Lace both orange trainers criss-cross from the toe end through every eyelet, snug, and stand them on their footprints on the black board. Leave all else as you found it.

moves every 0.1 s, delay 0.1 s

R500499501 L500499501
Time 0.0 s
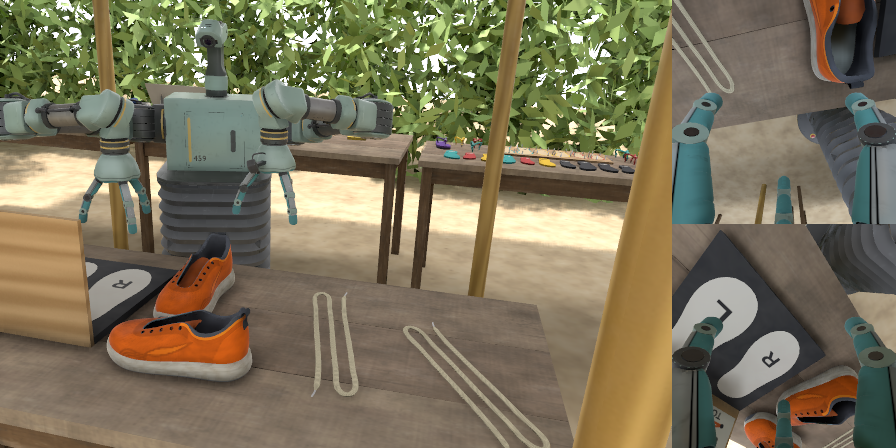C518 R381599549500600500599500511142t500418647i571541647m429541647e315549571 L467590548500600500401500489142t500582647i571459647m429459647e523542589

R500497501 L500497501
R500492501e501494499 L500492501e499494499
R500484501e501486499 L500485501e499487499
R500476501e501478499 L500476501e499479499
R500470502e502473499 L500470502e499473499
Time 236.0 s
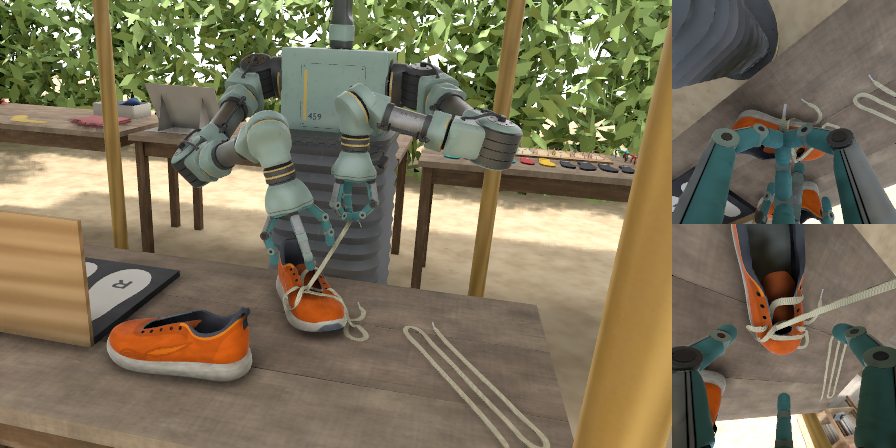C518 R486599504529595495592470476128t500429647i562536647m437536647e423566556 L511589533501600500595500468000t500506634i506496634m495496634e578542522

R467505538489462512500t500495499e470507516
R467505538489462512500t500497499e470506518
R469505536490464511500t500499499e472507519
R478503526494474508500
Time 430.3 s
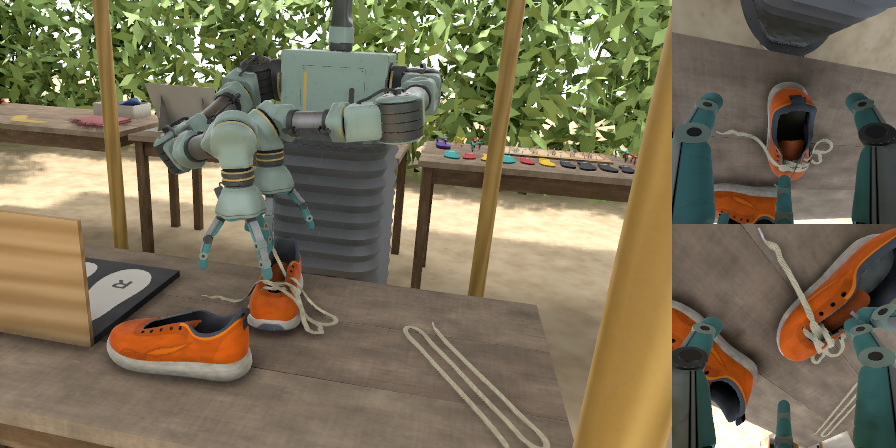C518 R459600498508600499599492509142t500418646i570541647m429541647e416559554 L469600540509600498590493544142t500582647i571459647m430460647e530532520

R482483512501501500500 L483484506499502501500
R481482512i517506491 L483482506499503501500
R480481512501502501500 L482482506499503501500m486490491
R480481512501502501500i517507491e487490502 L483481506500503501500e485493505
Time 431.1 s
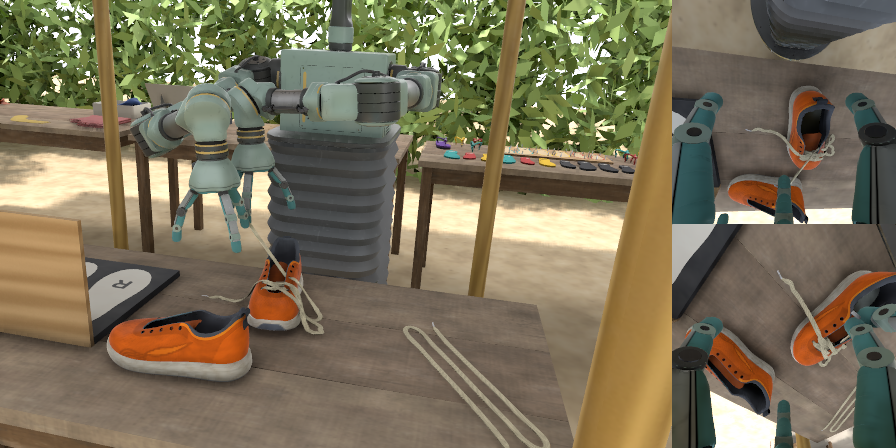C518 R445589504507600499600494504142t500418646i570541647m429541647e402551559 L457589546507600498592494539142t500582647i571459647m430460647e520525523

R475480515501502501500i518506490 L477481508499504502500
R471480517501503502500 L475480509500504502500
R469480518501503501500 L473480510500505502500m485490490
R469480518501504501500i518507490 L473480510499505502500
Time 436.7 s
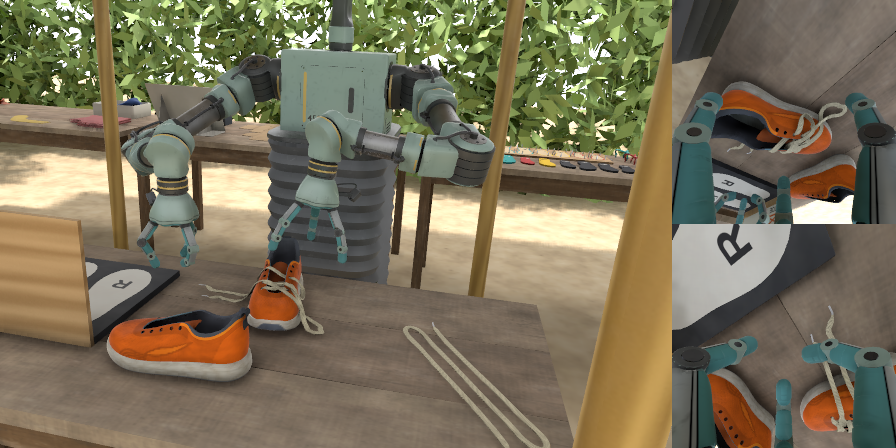C518 R421611516501600501596499528048t500461641i524514633m475514633e390567577 L490602521486599493583508446142t500582647i571459647m429459647e568552522

R507503504500489500500t500509495i495497500m509495500 L497529501e496528510
R508502504499489500500t500507498i495497500m505497500 L496524502
R509502504499489500500t500505500i497498500m503498500 L499519501
R509502504500489500500t500505500 L500515501
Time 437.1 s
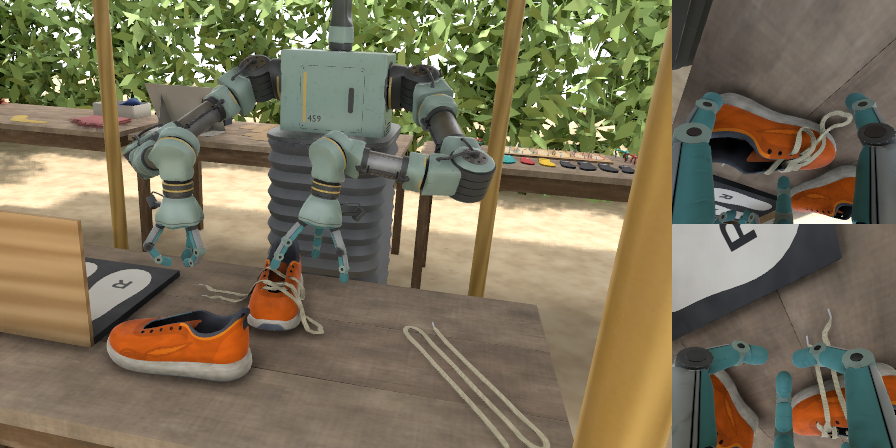C518 R424612516501600501592499540025t500473633i516509633m486508633e391568577 L490612521486599493582508443142t500582647i571459647m429459647e569561525

R508502504500489500500t500507500m501500500 L501513502
R508502504500489500500t500506500i499500500 L501507508
R508503504500489500500t500505500 L501500513
R508503504500489500500t500501499i498499499m501499499 L501495519
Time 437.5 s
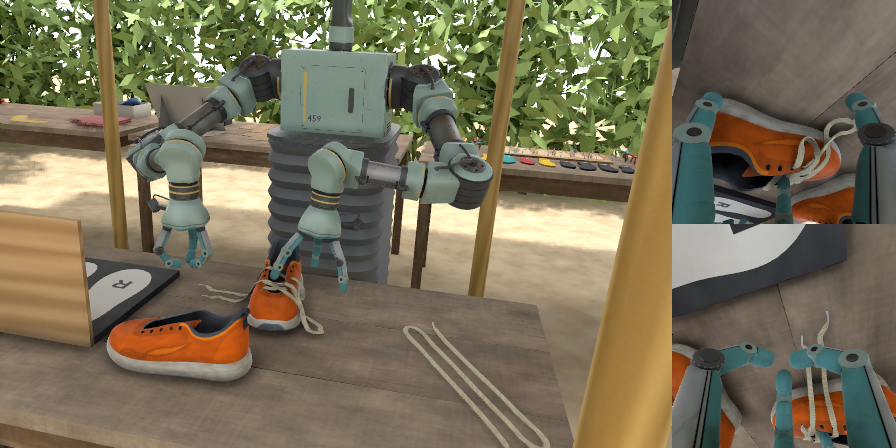C518 R426613517501600500586499552017t500481633i514507633m487508633e392570577 L490617521486599493582508443142t500582647i571459647m429459647e569564527

R508503504500489500500t500502498i496498497m504498497 L501493520
R509502504500488500500t500501499i499499499m501499499e509509499 L502492521
R509502503500489500500t500503499i497498498m503498498 L502492519
R509502503500489500500t500504499i496498498m503498498 L502495509
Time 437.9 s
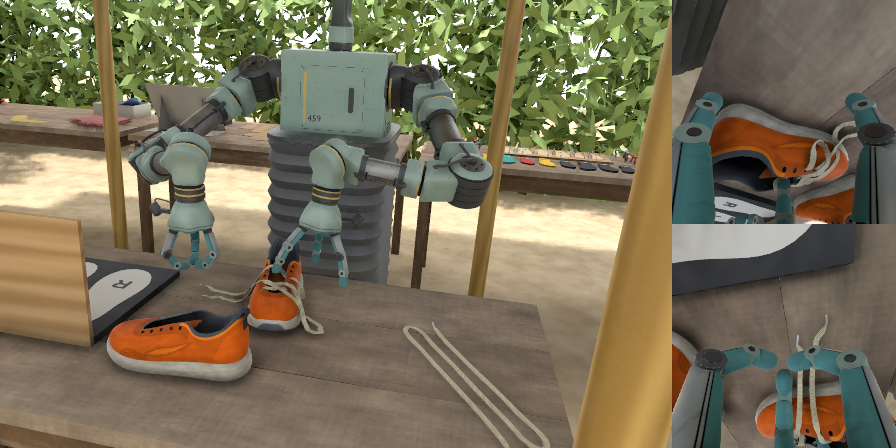C518 R429615518501600500578499562012t500483631i511506631m489506631e394572577 L491616527486599493582508443142t500582647i571459647m429459647e569563526

R508502503500489500500t500501502i502501502m498501502 L503500499
R508503504500489501500 L502508494
R508503504500489501500t500499501 L502515496
R508503504499489500500 L501521499
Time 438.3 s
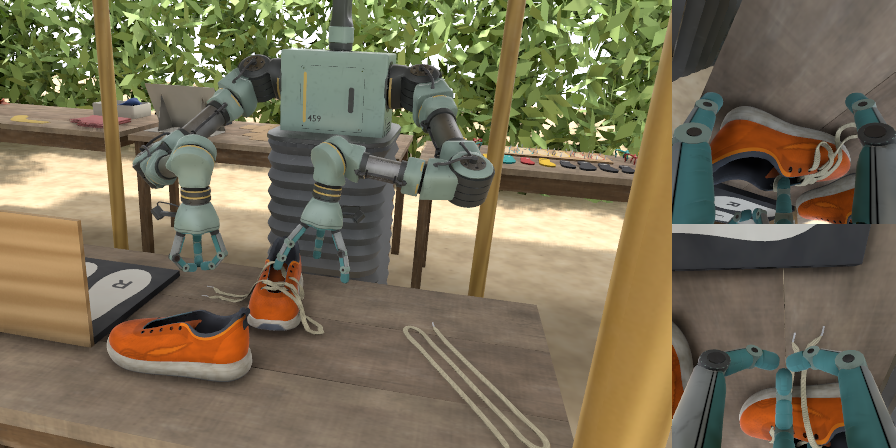C518 R432616519500600501569499572011t500485633i511506632m489506632e396574577 L491616529486599493582508443142t500582647i571459647m429459647e569563526

R508502504499489500500i501501500 L501522501
R508502503500489500500 L501518501m500501500
R508502503500489500500 L500512501
R508503503500489500500 L500506501
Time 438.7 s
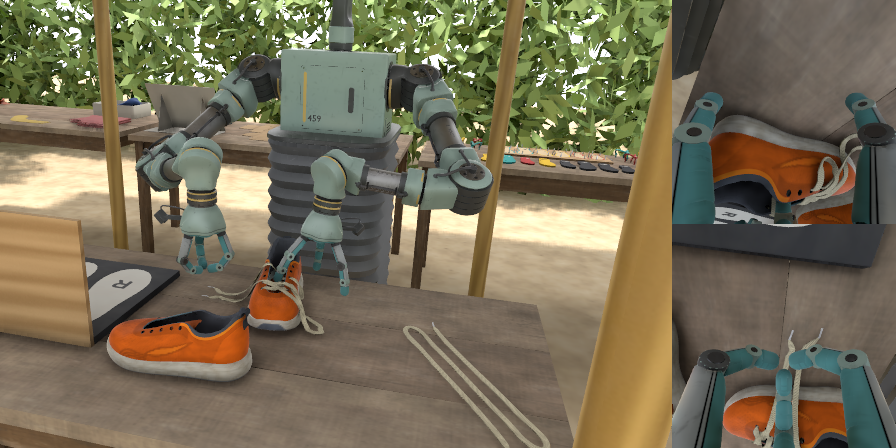C518 R434618520500600500559500581013t500485632i513507633m488507633e397576577 L492623528486599493582508443142t500582647i571459647m429458646e570568529

R508503504500489500500 L500504501
R508503504500489500500 L501503501m500502501
R509502504500488500500
R509502503500488500500 L501503500m501503501e498505502
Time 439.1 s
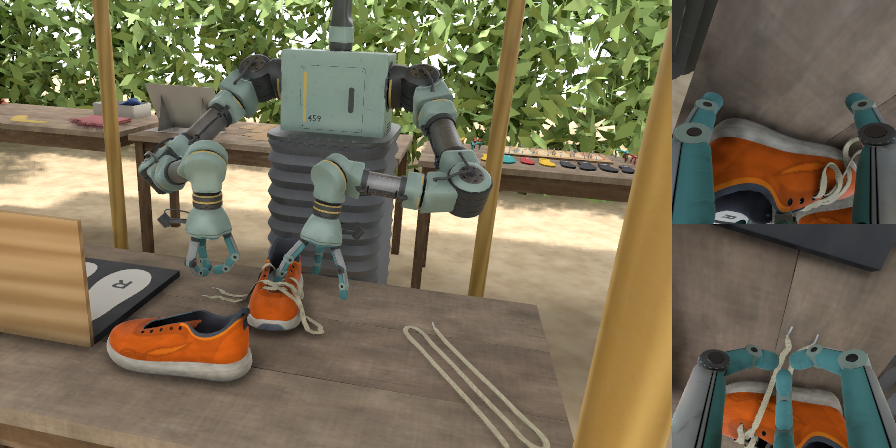C518 R437619521500600500548500588013t500485632i513508633m488507633e399577577 L491624528485599493582508443142t500582647i571459647m428458646e570569530

R509502503500488500500
R508503503500489500500 L501504500
R508503503500489500500e503501499 Lm503503502
R508502503500489500500 L502503501m503504502
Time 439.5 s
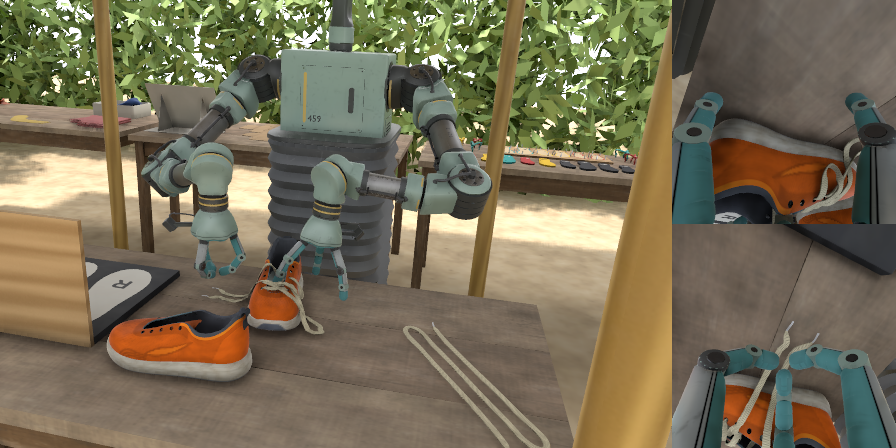C518 R440620521500600500535500594013t500485632i513508633m488507633e401579577 L491625528485599492582508443142t500582647i571459647m427458646e570571530

R507502503500490500500 L502503501
R505501503500493500500 Lm503504502
Lm504504502
hold
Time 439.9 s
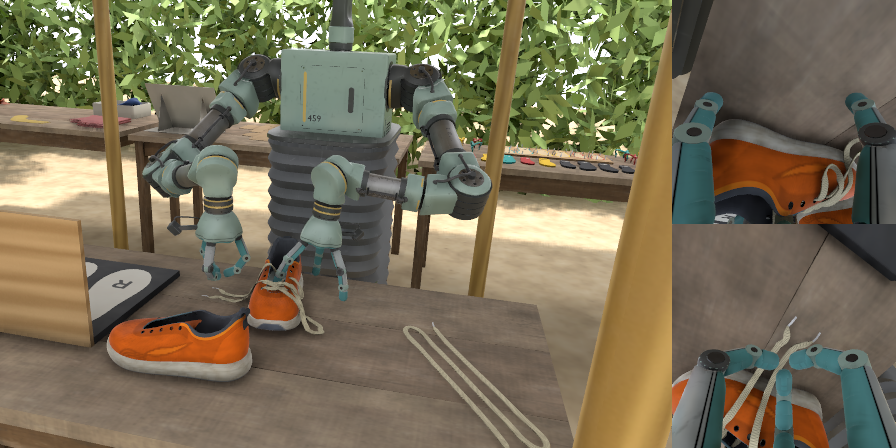C518 R442621522500600501524500597013t500485632i513508633m488507633e401579577 L491625528485598492582508443142t500582647i571459647m428458646e570571530

Lm504504503
hold
R501502501 Lm505505503
R501517501500501500500
R501533502
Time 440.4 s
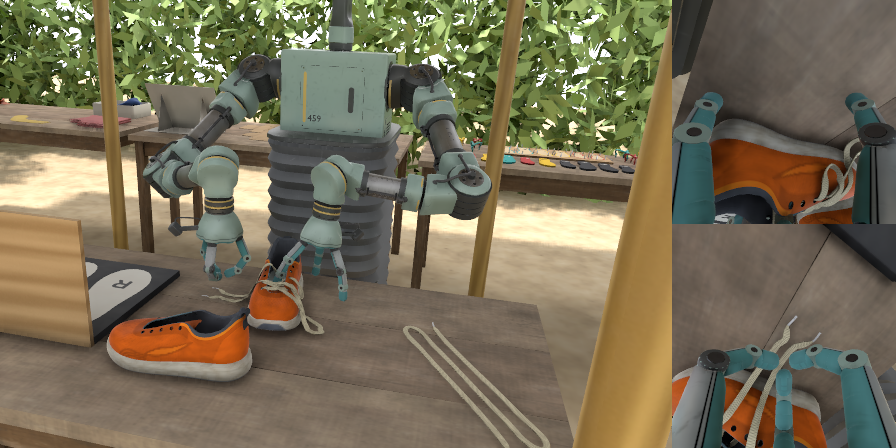C518 R442622522500600500523500597013t500485632i513508633m488507633e401579577 L491625528485598492582508443142t500582647i571459647m428459646e570571530

R501534503500501500500 Lm505505503
R500523502
R500512501
R501508501 Lm506505503
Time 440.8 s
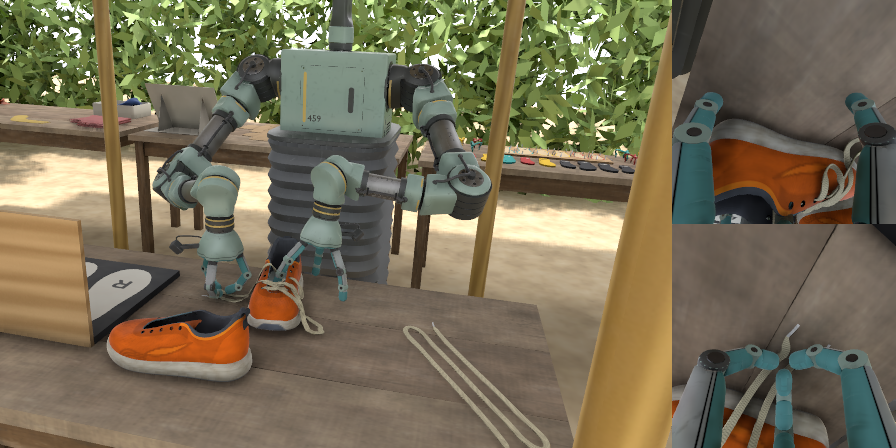C518 R442632523500600501524499597013t500485632i513508633m488507633e405586581 L491625528485598492582508443142t500582647i571459647m428459646e570571530

hold
R501501500
hold
Lm506505503
